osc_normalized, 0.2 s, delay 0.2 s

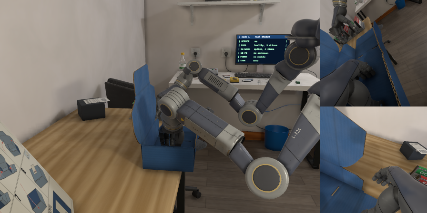R 579 -231 865, -3 43 -90, 100 7 0, 75, tips 15 2 125, 21 92 125, 4 92 125, -12 92 122, -28 93 107. L 502 34 817, 1 0 -100, -19 98 0, 66, tips 15 -8 125, 22 -88 125, 4 -90 125, -12 -93 122, -28 -93 107. Base. Camera 391 929 1238, 17 -95 -27, -98 -17 -1

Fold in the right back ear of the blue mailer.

[-0.005, 0.070, -0.020, -0.001, 0.003, -0.012, -0.55, 0.000, 0.000, 0.000, 0.000, 0.000, 0.000, 0.000, 0.000, 0.000, 0.000, 0.000, 0.000, 0.000, 0.000, 0.000, 0.000, 0.000, 0.000, 0.000, 0.000, 0.000, -0.50, 0.000, 0.000, 0.000, 0.000, 0.000, 0.000, 0.000, 0.000, 0.000, 0.000, 0.000, 0.000, 0.000, 0.000, 0.000, 0.000, 0.000, 0.000]
